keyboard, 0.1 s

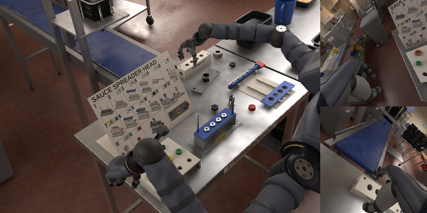R 52 974 1451, -1 100 0, -68 -1 73, 72, tips 15 3 124, 24 90 126, 6 91 126, -10 41 66, -22 39 60. L -168 821 616, 0 100 0, 88 0 -48, 14, tips 15 -26 124, 15 -67 125, 6 -43 75, -10 -40 66, -21 -39 60. Base. Camera 1070, -6 66 75, 100 9 0

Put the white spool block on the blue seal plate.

R> d5 f1 w8 L> x1
